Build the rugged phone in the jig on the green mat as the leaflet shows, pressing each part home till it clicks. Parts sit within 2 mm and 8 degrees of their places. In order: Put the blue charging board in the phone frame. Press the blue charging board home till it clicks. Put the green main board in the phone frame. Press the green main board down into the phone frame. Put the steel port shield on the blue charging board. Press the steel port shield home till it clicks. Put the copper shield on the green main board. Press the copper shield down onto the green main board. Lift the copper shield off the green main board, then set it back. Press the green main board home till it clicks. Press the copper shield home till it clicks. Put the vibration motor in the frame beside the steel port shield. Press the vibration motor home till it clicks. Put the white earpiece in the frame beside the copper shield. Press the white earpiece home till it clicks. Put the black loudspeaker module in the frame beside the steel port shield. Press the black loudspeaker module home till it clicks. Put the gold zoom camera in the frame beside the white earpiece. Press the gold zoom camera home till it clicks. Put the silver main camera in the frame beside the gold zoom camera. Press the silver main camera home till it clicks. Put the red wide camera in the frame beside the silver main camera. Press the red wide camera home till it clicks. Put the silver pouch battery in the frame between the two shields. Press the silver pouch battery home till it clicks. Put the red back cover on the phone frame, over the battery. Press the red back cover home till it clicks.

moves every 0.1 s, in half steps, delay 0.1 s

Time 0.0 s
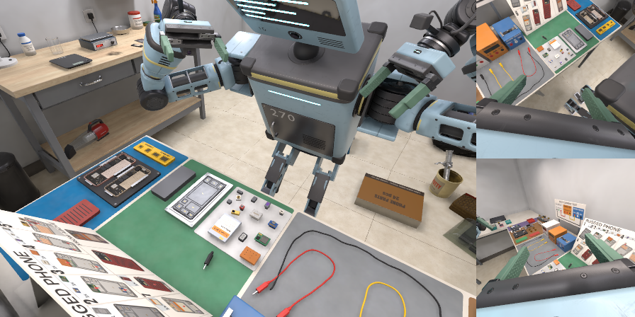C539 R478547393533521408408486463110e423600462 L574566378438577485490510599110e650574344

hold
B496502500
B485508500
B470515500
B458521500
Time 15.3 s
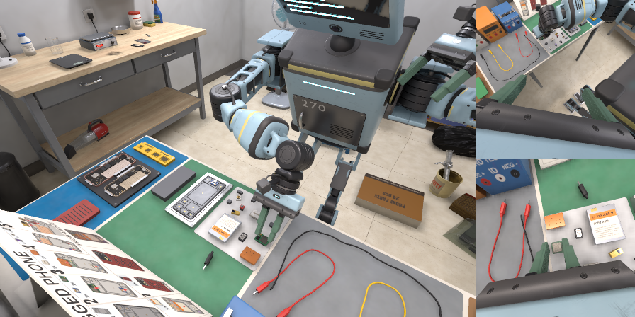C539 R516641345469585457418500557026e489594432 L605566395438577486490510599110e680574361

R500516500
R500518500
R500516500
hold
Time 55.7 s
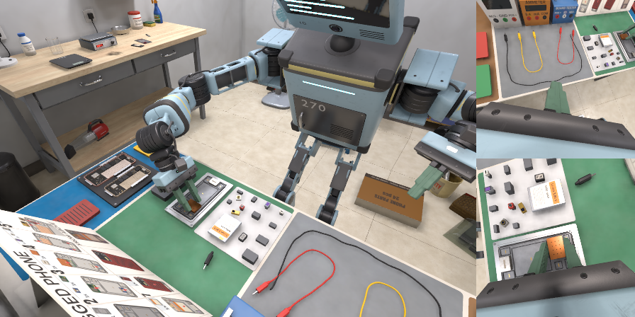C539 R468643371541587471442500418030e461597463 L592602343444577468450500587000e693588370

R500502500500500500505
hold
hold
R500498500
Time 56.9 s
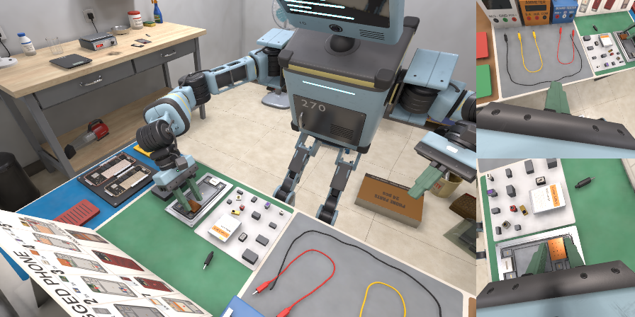C539 R469641371541587471442500418030e461596462 L592602343444577468450500587000e693588370

hold
hold
hold
R500506500
R500514500
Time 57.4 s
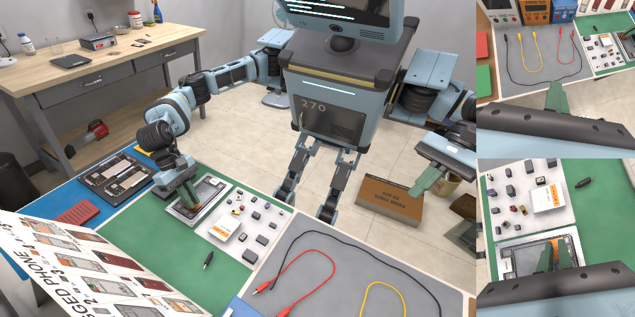C539 R469641370541587471442500418011e461597462 L592602343444577468450500587000e693588370

R500520500
R498524501
R498532501
R498538501
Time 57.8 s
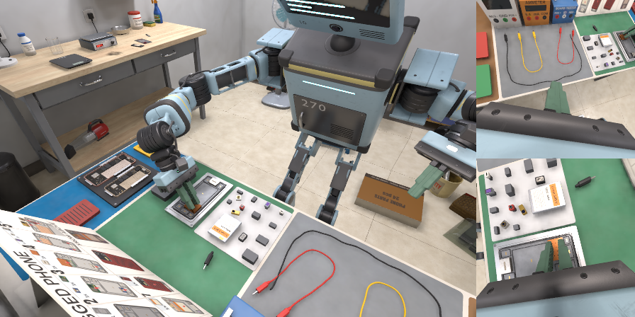C539 R469642371541586470442499418011e461597462 L592602343444576468450500587000e693588370

hold
hold
hold
R498526501
R498512501
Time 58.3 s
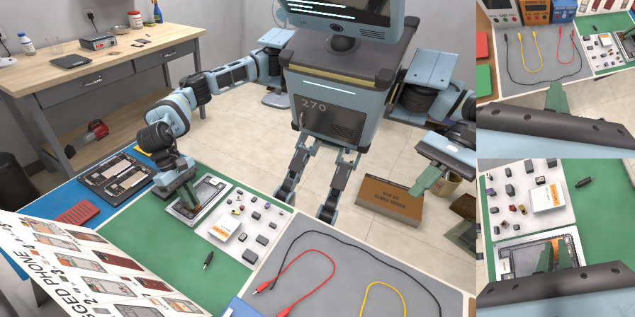C539 R469642371541586470442499418011e461598462 L592602344444576468450500587000e693588370

R498490501
R503470500
R516456501500500500500
R534462503
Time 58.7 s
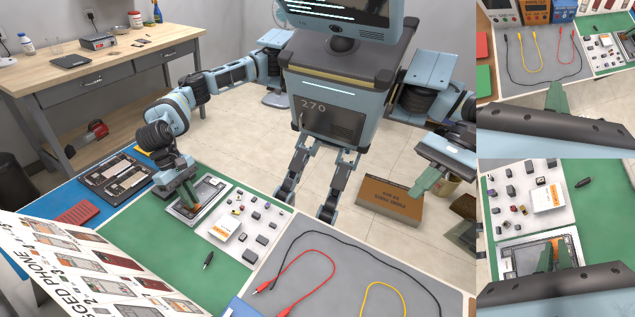C539 R469639370541587471442500418011e461595463 L592602343444577468450500587000e693588370

R558478503
R581492503501500502517e494492509
R598500506
R605500506501500502500
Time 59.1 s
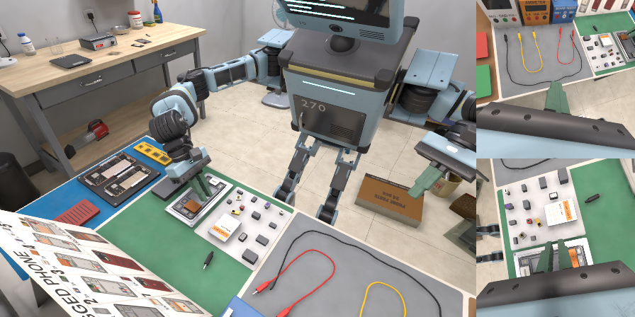C539 R483635371540587472442500418024e460593464 L592602343444577468450500587000e693588370

R607502505
R607500505 L500500500
R601502507503498500500
R592504505
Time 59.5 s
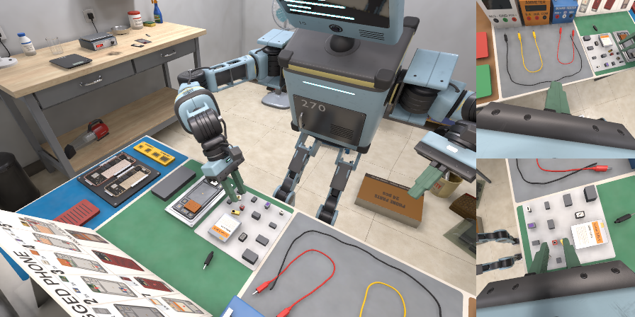C539 R506635373539588472442500418028e461594461 L592602343444577468450500587000e693588370

R577516504
R557526504500500500500
R534532503
R520526500
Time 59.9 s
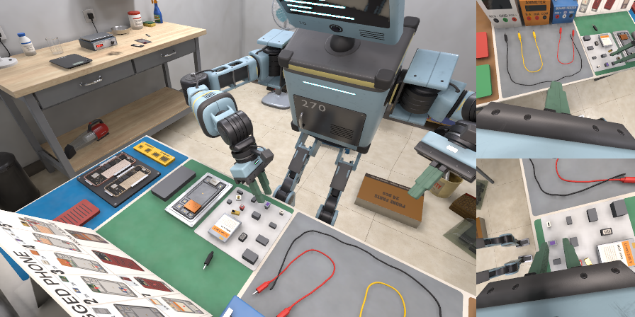C539 R521638374539588473443500418028e464596457 L592602343444577468450500587000e693588370

R508516501
hold
hold
hold
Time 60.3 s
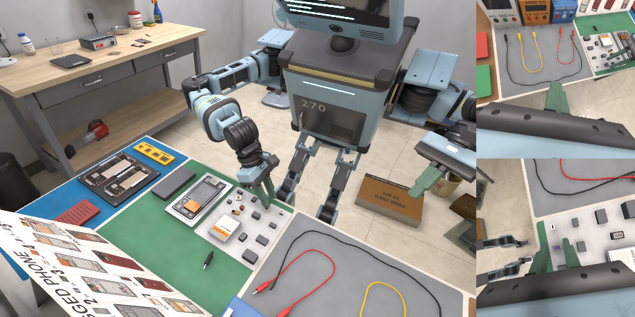C539 R522641374539588473443500418028e464597457 L592602343444577468450500587000e693588370

hold
R500508500
R500514500
R500518500
R500514500
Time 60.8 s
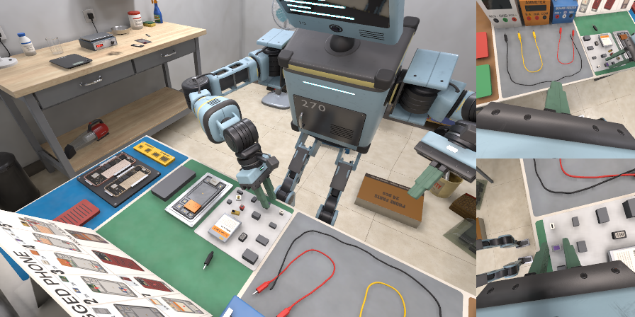C539 R522644374539588473443500418028e465598457 L592602343444577468450500587000e693588370

R500510500
hold
hold
R500498500500500500488
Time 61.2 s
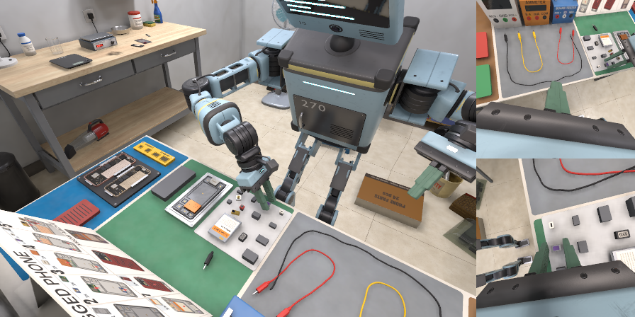C539 R522645374539588473443500418028e465599457 L592602343444577468450500587000e693588370

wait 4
R500500500500500500496
hold
hold
R500488500
R498472501e497478500
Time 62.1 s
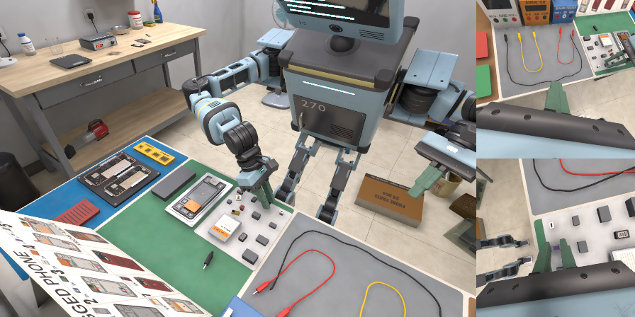C539 R522645374539588473443500418019e465598457 L592602343444577468450500587000e693588370

R495458503
R486456508
R465468520
R439482531
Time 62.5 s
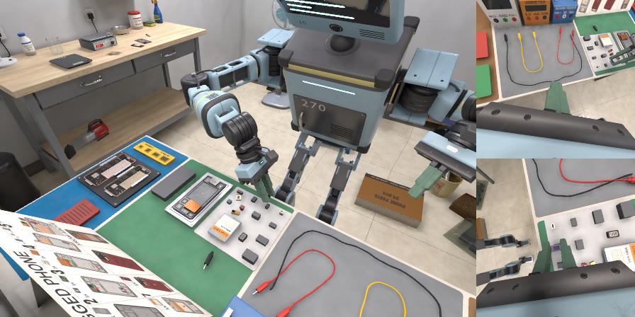C539 R520636375539588473443500418019e462593460 L592602343444577468450500587000e693588370

R417492542
R406498550
R402502553
R406502550
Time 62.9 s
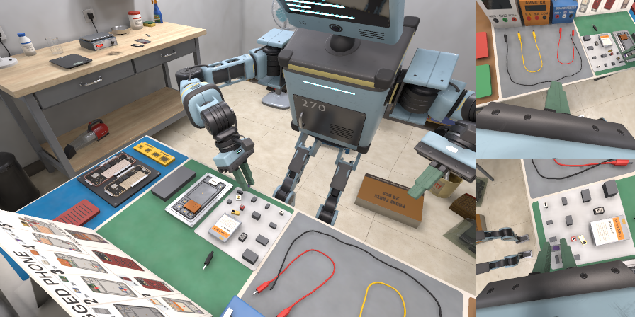C539 R502635385539588473443500418019e455594474 L592602343444577468450500587000e693588370

R417508545
R434514535e487498547
R455522523
R472522513
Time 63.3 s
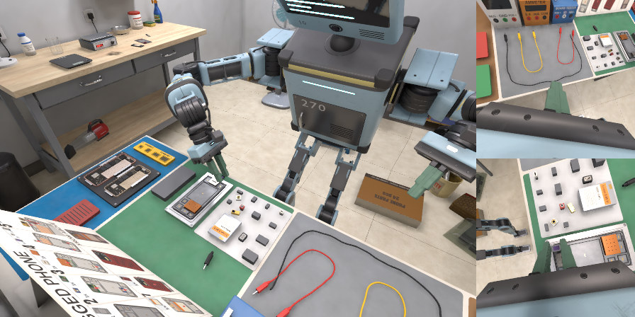C539 R486637393539588473443500418019e452594485 L592602343444577468450500587000e693588370

R489516505
R497506502
R500500500
hold
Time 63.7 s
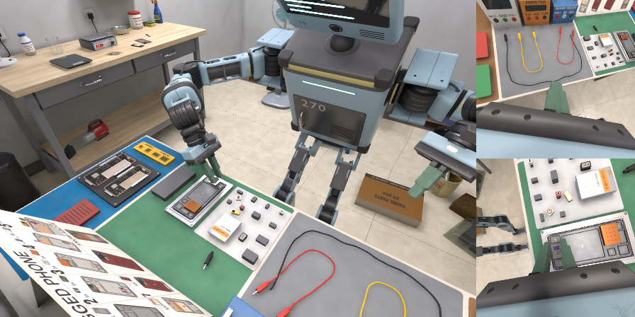C539 R483639394539588473443500418019e452595486 L592602343444577468450500587000e693588370

hold
hold
hold
R502498499
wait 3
R508502494
R517504490
